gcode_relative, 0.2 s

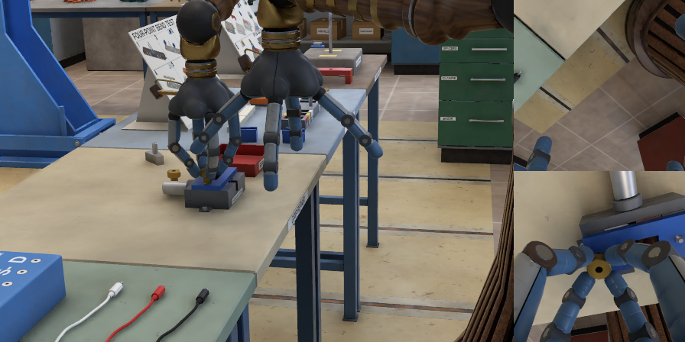R 567 67 882, 0 0 -100, -87 -48 0, 25, tips 0 -23 180, 23 -1 179, 1 22 180, -22 1 179. L 365 306 971, 0 0 -100, 0 -100 0, 195, tips 0 110 179, 146 0 157, 0 -110 179, -146 0 157. Base. Camera 107 1605 1352, 22 -93 -29, -98 -22 -4

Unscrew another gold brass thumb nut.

T1 G91 G1 X0.2 Y0.4 Z0.0 A0.0 B-0.4 C-20.9 S30.9
T1 M100 (thumb) 0.0 -3.6 -0.4
T1 M100 (index) 3.2 -0.5 -0.2
T1 M100 (middle) 0.0 3.1 -0.3
T1 M100 (ring) -4.7 -0.3 -0.6
